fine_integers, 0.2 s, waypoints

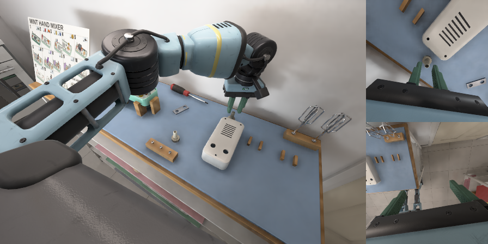R 417 -350 297, 0 0 -100, 0 -100 0, 110. L 615 24 70, 0 0 -100, -39 92 0, 27. Base. Head 25 48. Camera 186 33 427, 61 28 -74, 42 -91 0
41698,-34975,29746,-31378,-11,78,11000,61540,2365,6972,6238,-30769,-2,2664,0,0,0,4368,8378

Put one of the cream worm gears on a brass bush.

41672,-34990,29763,-31415,15,4,11000,61449,2323,5672,6244,-30766,7,2664,13,1,1,4342,8381
